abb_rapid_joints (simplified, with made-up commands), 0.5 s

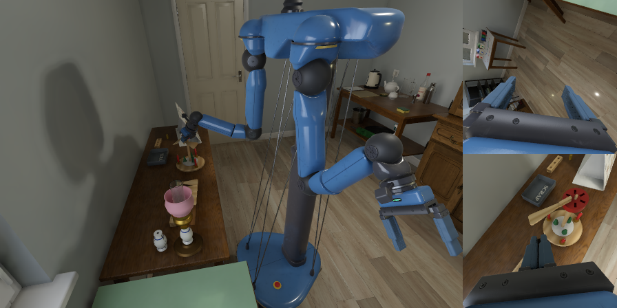R joints 29 -5 115 -19 -75 -151, 431 -488 1042, 33 -54 -77, -85 -52 0, 7. L joints 92 6 140 0 -103 99, 68 649 1229, -2 68 -74, 17 -72 -67, 94. Torso joints 844. Base. Camera 551 825 1668, -27 -82 -50, -94 33 -5
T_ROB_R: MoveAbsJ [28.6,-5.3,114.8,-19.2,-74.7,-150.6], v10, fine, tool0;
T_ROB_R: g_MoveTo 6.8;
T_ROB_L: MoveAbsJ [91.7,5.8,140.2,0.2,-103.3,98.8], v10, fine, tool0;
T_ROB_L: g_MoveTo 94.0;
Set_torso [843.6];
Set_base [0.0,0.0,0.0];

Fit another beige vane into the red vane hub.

T_ROB_R: MoveAbsJ [39.1,1.5,111.2,-18.1,-78.1,-152.7], v200, fine, tool0;
T_ROB_R: g_MoveTo 0.0;
T_ROB_L: MoveAbsJ [91.7,5.8,140.1,0.2,-103.2,98.7], v10, fine, tool0;
Set_base [0.0,-0.1,0.0];
